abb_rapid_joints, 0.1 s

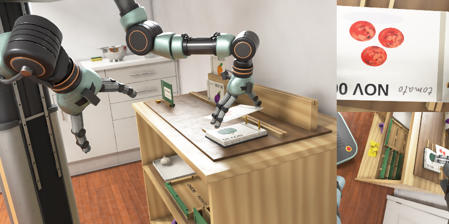R joints -16 9 119 55 -102 -57, 299 -102 210, -11 71 -70, 35 69 64, 126, tips 0 -75 146, 12 74 147, -12 74 147. L joints 15 7 72 -6 -98 -127, 455 340 81, -19 22 -96, 56 82 7, 126, tips 0 89 137, 12 -87 138, -12 -88 137. Torso joints 899. Base. Camera 710 -587 390, -46 84 -28, 89 45 -10
T_ROB_R: MoveAbsJ [-16.5,8.6,119.1,55.2,-101.8,-57.3], vmax, fine, tool0;
T_ROB_R: g_MoveTo 126.1;
T_ROB_R: Set_thumb [0.0,-74.9,145.6];
T_ROB_R: Set_index [11.5,73.6,146.7];
T_ROB_R: Set_middle [-11.5,73.6,146.7];
T_ROB_L: MoveAbsJ [15.4,6.8,72.1,-6.4,-98.0,-126.5], vmax, fine, tool0;
T_ROB_L: g_MoveTo 126.1;
T_ROB_L: Set_thumb [0.0,89.0,136.7];
T_ROB_L: Set_index [11.5,-86.7,138.3];
T_ROB_L: Set_middle [-11.5,-88.2,137.4];
Set_torso [899.0];
Set_base [0.0,0.0,0.0];

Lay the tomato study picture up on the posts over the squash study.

T_ROB_R: MoveAbsJ [-16.6,8.6,119.2,55.2,-101.8,-57.4], vmax, fine, tool0;
T_ROB_L: MoveAbsJ [21.8,3.8,58.9,-10.9,-96.4,-131.7], vmax, fine, tool0;
T_ROB_L: Set_thumb [0.0,79.5,142.0];
T_ROB_L: Set_index [11.5,-81.9,140.7];
T_ROB_L: Set_middle [-11.5,-79.3,142.2];
Set_base [0.0,-0.1,0.0];
